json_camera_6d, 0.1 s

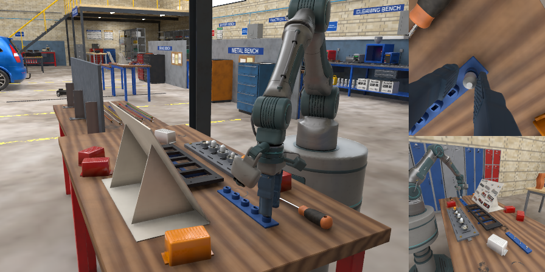R 156 186 866, -1 97 25, -54 21 -82, 30. Base. Camera 1301, 1 -97 -25
{"arm": {"position": [0.156, 0.186, 0.866], "rotation": [0.841, 0.146, -0.520, -0.540, 0.208, -0.815], "gripper": 0.030}, "base": [0.000, 0.000, 0.000]}

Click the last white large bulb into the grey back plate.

{"arm": {"position": [0.156, 0.186, 0.866], "rotation": [0.841, 0.146, -0.520, -0.540, 0.207, -0.816], "gripper": 0.013}, "base": [0.000, 0.000, 0.000]}
